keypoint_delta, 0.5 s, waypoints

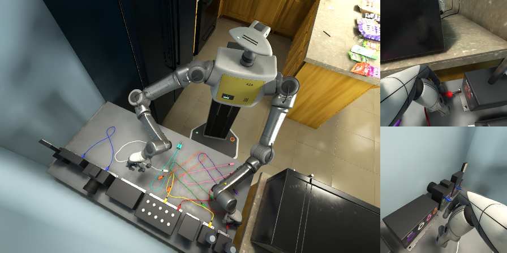R -268 1067 278, -6 93 -37, -98 1 19, 10, tips 17 32 122, 18 70 123, 7 46 80, -11 43 71. L 265 1184 3, -30 90 -31, -94 -23 24, 0, tips 18 -40 122, 19 -63 123, 7 -49 67, -11 -47 60. Base. Camera 1229, 3 88 47, 100 -4 0

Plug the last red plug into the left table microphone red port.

R500500500496499502505499500t500499501i500500500m500500500r500500500 L491509551517497476516490470t506476487i505523486m500500500r500500499 B500500500
